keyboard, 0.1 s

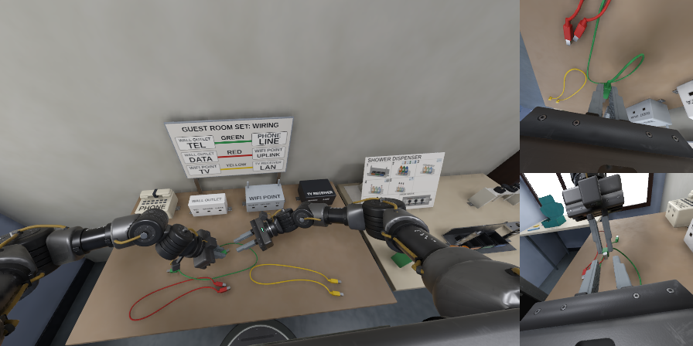R -80 652 278, -90 26 -35, -36 0 93, 24. L -144 661 252, 46 87 18, -36 0 93, 12. Base. Camera 1621, 0 70 71, 100 0 0

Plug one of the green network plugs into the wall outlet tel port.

R> a7 f2 s3 e1 L> x12
